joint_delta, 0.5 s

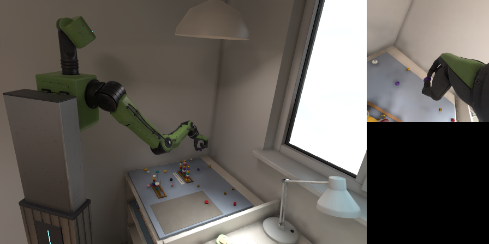R joints 24 32 70 -64 37, 579 -501 969, 2 -14 -99, 72 -69 11, 3, tips 18 33 106, 19 59 108, 7 44 67, -10 41 60. Torso joints 854. Base. Camera -731 -674 1624, 92 22 -33, 25 -97 7

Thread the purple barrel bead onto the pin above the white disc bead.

R275501733502538497t499501499i500497498m500500500r500500500
